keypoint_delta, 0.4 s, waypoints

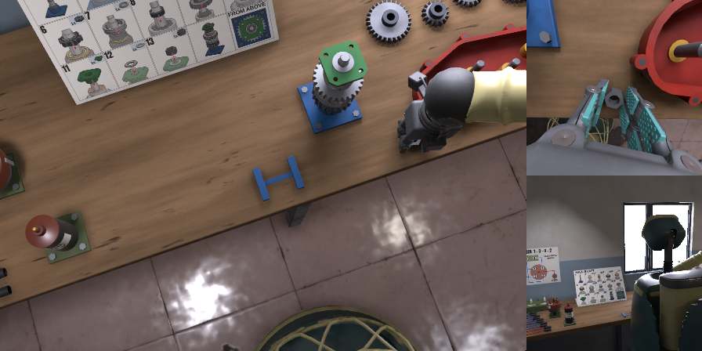R 283 1051 284, 0 100 0, 100 0 5, 31. Base. Camera 1822, 0 98 20, 100 0 0

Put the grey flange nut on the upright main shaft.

R500499500531501502469501499 B500500500
